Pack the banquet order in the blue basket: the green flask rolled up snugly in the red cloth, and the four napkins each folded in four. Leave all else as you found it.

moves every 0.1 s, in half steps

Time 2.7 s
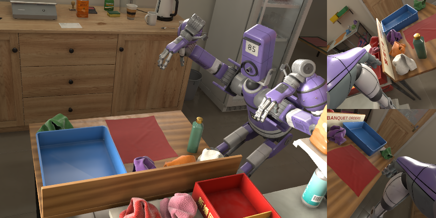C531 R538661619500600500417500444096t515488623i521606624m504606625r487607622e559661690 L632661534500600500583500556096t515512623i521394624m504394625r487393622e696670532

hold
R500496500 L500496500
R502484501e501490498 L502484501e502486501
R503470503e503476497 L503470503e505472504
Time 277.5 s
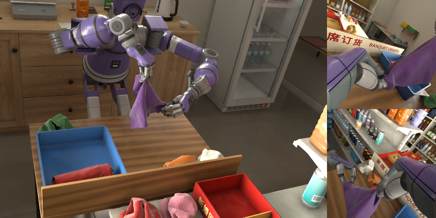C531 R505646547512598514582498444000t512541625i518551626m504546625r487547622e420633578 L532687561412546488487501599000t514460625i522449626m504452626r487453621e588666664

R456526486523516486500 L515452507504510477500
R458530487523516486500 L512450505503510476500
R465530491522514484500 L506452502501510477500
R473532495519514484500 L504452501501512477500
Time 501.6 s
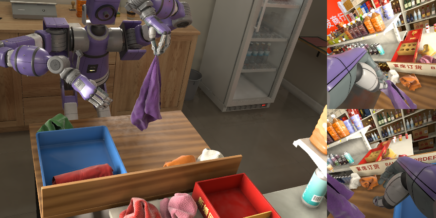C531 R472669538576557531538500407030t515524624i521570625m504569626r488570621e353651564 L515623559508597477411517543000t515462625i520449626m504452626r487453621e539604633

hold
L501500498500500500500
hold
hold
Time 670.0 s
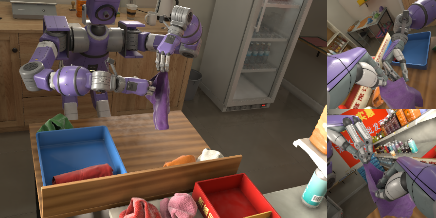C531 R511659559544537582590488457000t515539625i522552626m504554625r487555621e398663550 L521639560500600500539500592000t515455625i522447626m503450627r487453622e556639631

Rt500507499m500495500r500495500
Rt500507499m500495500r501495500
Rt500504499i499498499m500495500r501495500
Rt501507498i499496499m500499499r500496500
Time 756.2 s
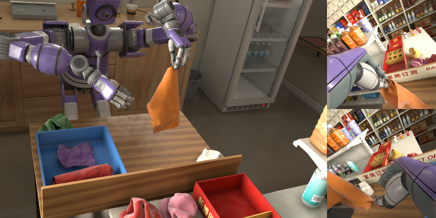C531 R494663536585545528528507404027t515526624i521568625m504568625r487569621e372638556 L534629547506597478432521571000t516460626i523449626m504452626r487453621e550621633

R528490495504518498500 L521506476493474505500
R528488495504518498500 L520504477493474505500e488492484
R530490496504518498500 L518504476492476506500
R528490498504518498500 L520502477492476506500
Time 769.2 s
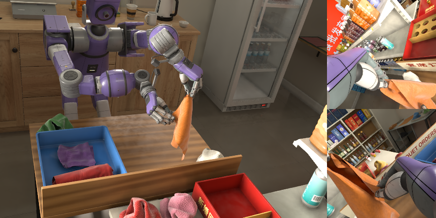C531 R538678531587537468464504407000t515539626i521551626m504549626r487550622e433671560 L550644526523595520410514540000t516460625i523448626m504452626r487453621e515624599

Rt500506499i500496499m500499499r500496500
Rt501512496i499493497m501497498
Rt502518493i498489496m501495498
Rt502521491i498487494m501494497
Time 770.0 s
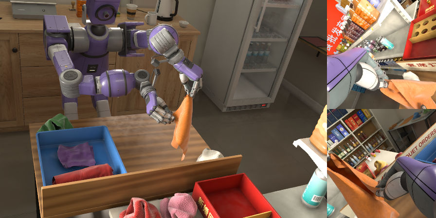C531 R538678531587537468464504407000t515542625i521551626m505547625r487547622e433671560 L550644526523595520410514540000t516460625i523448626m504452626r487453621e515624599

hold
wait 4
R492488503500494506500e488484490 L501494508496508502500
R483476507501486508500e472474481 L501488517492516506500
R480468511499482510500 L502484525491522508500
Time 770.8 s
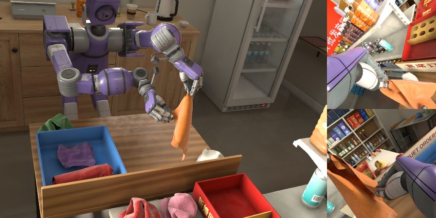C531 R536676532587540472468503405000t515542625i521551626m505547625r487547622e430668558 L550643527523596516412513545000t516460625i523448626m504452626r487453621e522622603

R480468511501482511500 L500484524491522508500
R481470510499482513500 L499486523491522508500
R481468510501482511500 L500486524491522508500e552490547
R481468510501482511500 L500486524493522508500
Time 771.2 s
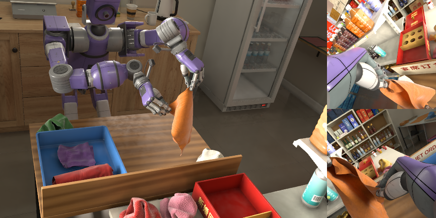C531 R532669535587547483480501402000t514542625i521551626m505547625r487547622e424663555 L550640532520598506419513558000t516460625i523448626m504452626r487453621e535621613

R479470509501482511500 L502486523493522508500
R481470510498482511500e468468488 L500486521491522508500
R481470510499482513500 L502486523491520508500
R481468510501480511500 L502486523491520508500
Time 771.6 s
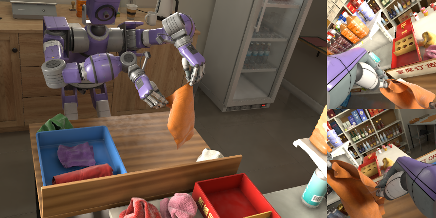C531 R528663537584554493492500400000t514542624i521551626m505548625r487547622e418657553 L550637536515599498428513569000t516460625i523448626m504452626r487453621e544621622

R481470510501482511500 L502486523492522506500
R479470509501482511500 L500486521493522508500
R484472510499482510500 L501488520493520508500
R488480505499488507500 L501492514495512506500
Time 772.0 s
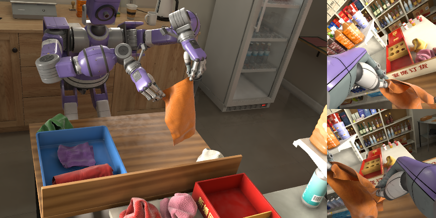C531 R524658539580560504505500400000t514542624i521551626m505548625r487547622e413652551 L550634540510599490439514578000t516460625i523448626m504452626r487453621e550623629

hold
Rt503519493
L500500497500500500500
L500500500
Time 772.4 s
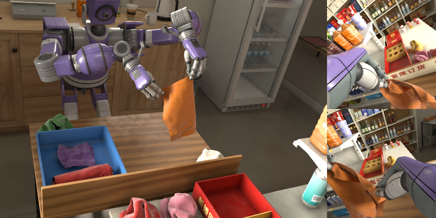C531 R523657540579561505507500400000t514542625i521551626m505548625r487547622e413651551 L550634541509599489440514579000t516460625i523448626m504452626r487453621e550624630

hold
hold
Lt501482493i497510496m501504497r500498501
Lt500496497i498498499m500493499r500491501
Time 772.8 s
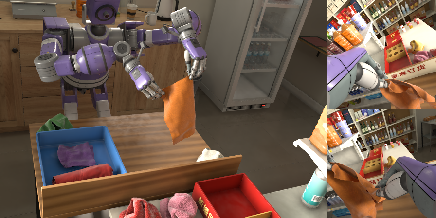C531 R523657540579561505507500400000t514542625i521551626m504548625r487547622e413651551 L550634541509599489440514579000t516460625i522448626m504451626r487452622e550624630

Lt499511499i499488500m500487500r500480502
Lt499516500i499487499m500484500r499479501
Lt500516500i500486499m500485500r501488499
Lt500508500i500492500m500492500
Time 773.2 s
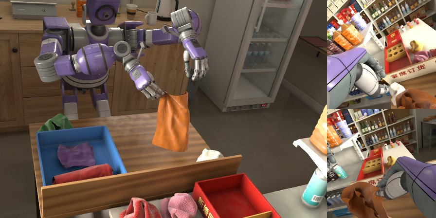C531 R523657540579561505507500400000t514542625i521551626m504548625r487547622e413651551 L550634541509599489440514579023t515473625i521435625m504435625r487431623e550624630

Lt500502500i500497500m500497500r501500499
hold
hold
hold
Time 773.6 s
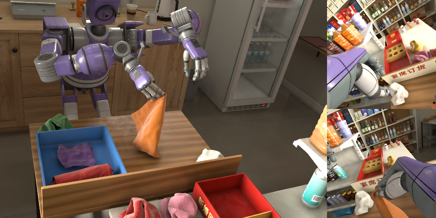C531 R523657540579561505507500400000t514542625i521551626m504548625r487547622e413651551 L550634541509599489440514579028t515475625i521431625m504432625r488431622e550624630

hold
hold
R492496501499494504500 L509492505499504504500
R482490503497484513500 L521480516498510509500
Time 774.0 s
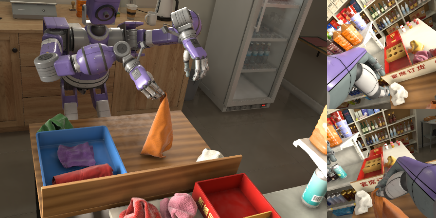C531 R523657540578562506508500400000t514542625i521551626m504548625r487547622e412651551 L550633541507599489441514579028t515475625i521432625m504432625r488431622e551624631

R473482503497476519500e473468498 L532474525497514513500
R473480506496474520500 L532476528495516515500
R472478505496474520500 L529482528495518515500
R476480506496474520500 L525490527495516515500
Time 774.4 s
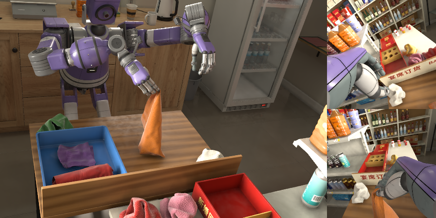C531 R517653541567573517525499403000t514542625i521551626m504548625r487547622e407645551 L556629546497599486449511585028t515475625i521432625m504432625r488431622e554625636

R476476506494474519500 L522494527496514517500
R479474509491474519500 L519498527496512520500
R481474510489476519500 L516506527494512522500
R484472510487476521500 L513514527493510523500
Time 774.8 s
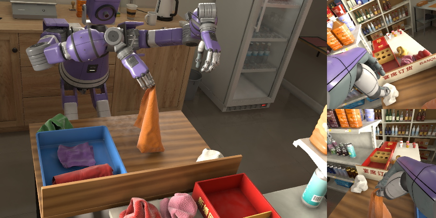C531 R512649543553582523542498409000t514542625i521551626m504548625r487547622e406640551 L559628552482597483456507589028t515475625i521432625m504432626r488431622e557629641

R484470510486476519500 L513524530493510526500
R482468511487478518500 L511530533495508527500
R482466511486478519500 L510536535494508529500
R484466512486478519500 L508538536494508529500
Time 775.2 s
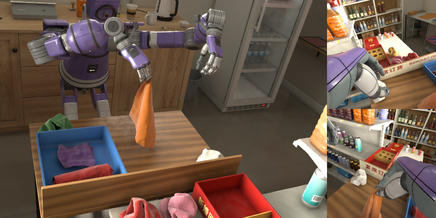C531 R508643545539589522555497417000t514543624i521551626m504548625r487547622e407634553 L561633557466592481460504592028t515475625i521432625m504432625r488431622e562636649

R487466512486476519500 L507542535493510526500e515534550
R488466511486476519500e514462515 L505544534493510526500
R489468509486478519500 L502544531493508526500
R491468511486478519500 L501546530494508529500
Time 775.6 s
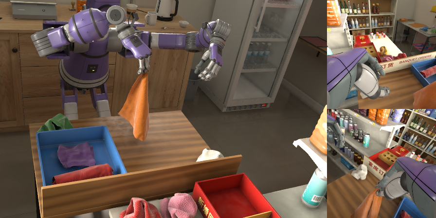C531 R504636547521596517570497429000t514543624i521551626m504548625r487547622e410626556 L561642565446581479466502594028t515475625i521432625m504432626r488431622e565643660

R495474512484478518500 L499546526495508527500
R497474513484476515500 L499542523493508526500
R498476511483478514500 L494542519493506523500
R498478511481478513500 L490540515493504523500
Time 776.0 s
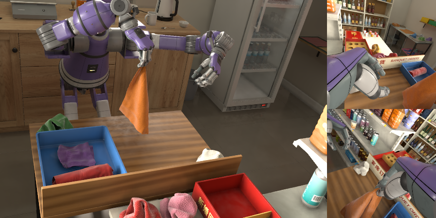C531 R503631549507599508581499441000t513543624i521551626m504549625r487547622e414621559 L560651570431569479471500596028t515475625i521432625m504432626r488431622e565650668

R498480511480478511500 L484540512493504523500
R498482511478478510500 L480542511494502522500
R499482510478478510500 L475544507494502522500
R499482510478478510500 L471544506494504522500
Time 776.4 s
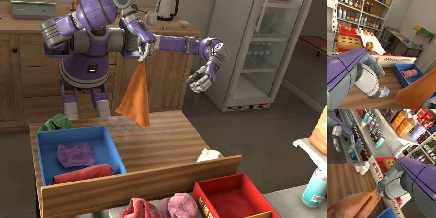C531 R502627551499600493589497455000t514543624i521551626m504549625r487547622e416617561 L555659572420556477473500596028t515475625i521432625m504432625r488431622e565654674

R498484509478478510500 L468546504494504522500
R498484509478478510500 L463546500494502522500
R498486509478476510500 L460546497493502523500
R501488508480478511500 L459546496494502522500
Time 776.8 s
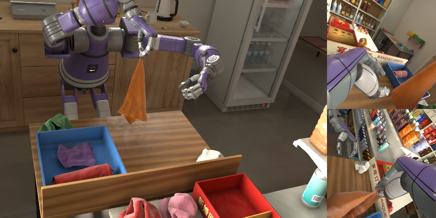C531 R502623552495597477595498470000t513543624i521551626m504549625r487547622e418615563 L548667572412542477475500597028t515475625i521432625m504432626r488431622e564656678

R500490506485484508500 L469536497496502517500
R500494503492492503500 L486518498
hold
hold
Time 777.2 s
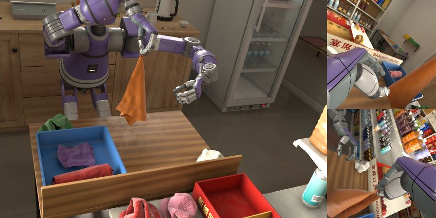C531 R502622553493595469598500478000t513543624i521551626m504549626r487547622e418614564 L543672572409534477476500597028t515475625i521432625m504432625r488431622e564658679

hold
hold
hold
hold
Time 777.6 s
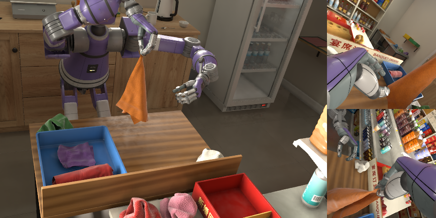C531 R502622553493595470597500478000t513543624i521551626m504549626r487547622e418614564 L544672572409534477476500597028t515475625i521432625m504432626r488431622e564658678

hold
hold
hold
hold
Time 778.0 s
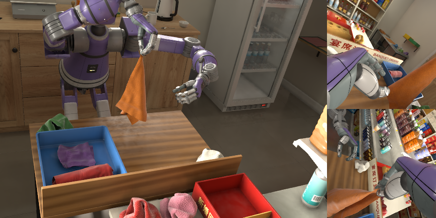C531 R502622553493595470597500478000t513543624i521551626m504549626r487547622e418614564 L544672572409534477476500597028t515475625i521432625m504432625r488431622e564658678

hold
hold
hold
hold
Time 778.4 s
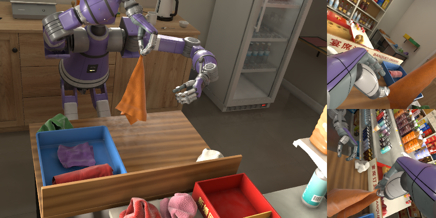C531 R502622553493595470597500478000t513543624i521551626m504549626r487547622e418614564 L543672572409534477476500597028t515475625i521432625m504432625r488431622e564658678

hold
hold
hold
hold
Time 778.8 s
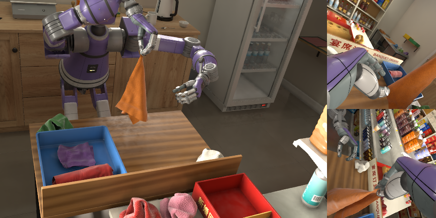C531 R502622553493595470597500478000t513543624i521551626m504549626r487547622e418614564 L543672572409534477476500597028t515475625i521432625m504432625r488431622e564658678

hold
hold
hold
hold
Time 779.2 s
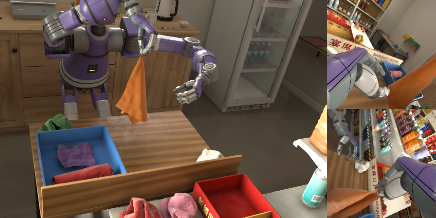C531 R502622553493595470597500478000t513543624i521551626m504549626r487547622e418614564 L543672572409534477476500597028t515475625i521432625m504432626r488431622e564658678

hold
hold
hold
hold
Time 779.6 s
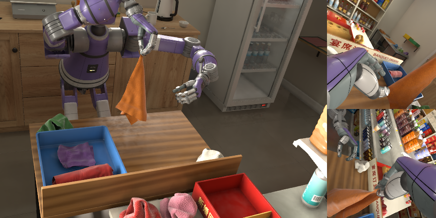C531 R502622553493595470597500478000t513543624i521551626m504549626r487547622e418614564 L543672572409534477476500597028t515475625i521432625m504432625r488431622e564658678

hold
hold
hold
hold
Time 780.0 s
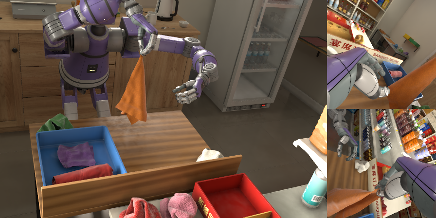C531 R502622553493595470597500478000t513543624i521551626m504549626r487547622e418614564 L544672572409534477476500597028t515475625i521432625m504432625r488431622e564658678

hold
hold
hold
hold
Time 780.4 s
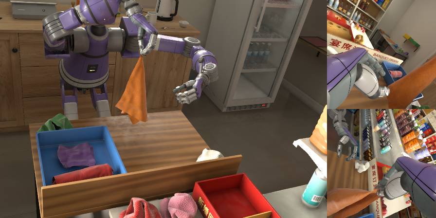C531 R502622553493595470597500478000t513543624i521551626m504549626r487547622e418614564 L543672572409534477476500597028t515475625i521432625m504432626r488431622e564658678

hold
hold
R505502491488506505500
R507502482475510510500
R511504478467512514500e520476523 L500500500
